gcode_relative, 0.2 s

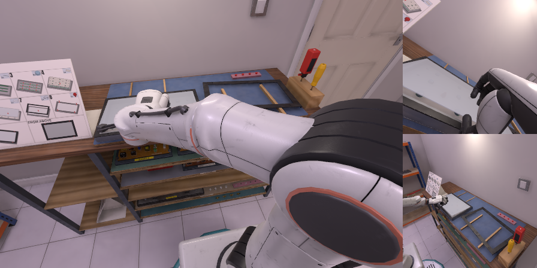R 601 223 67, 44 -6 -90, 89 -13 44, 29, tips 23 31 155, 24 100 156, 9 62 105, -14 57 93, -30 56 84. Base. Head -11 46. Camera 20 141 538, 68 -14 -72, -20 -98 0

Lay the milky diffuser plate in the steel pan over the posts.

G91 G1 X-1.1 Y-0.7 Z-11.1 A0.5 B3.5 C0.0 S27.0
M100 (thumb) -0.1 1.2 -0.6
